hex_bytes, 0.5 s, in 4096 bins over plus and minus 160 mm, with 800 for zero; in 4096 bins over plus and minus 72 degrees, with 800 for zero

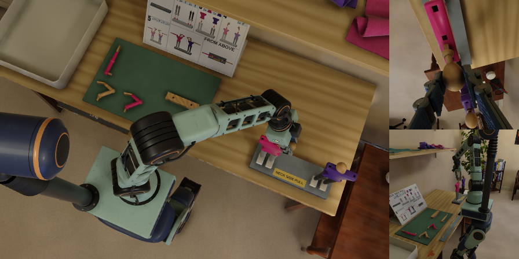R 307 1168 273, 37 92 -16, 40 0 92, 31. Base. Camera 1481, 0 96 27, 100 0 0

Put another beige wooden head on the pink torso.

80780980A800800800FFF800800800
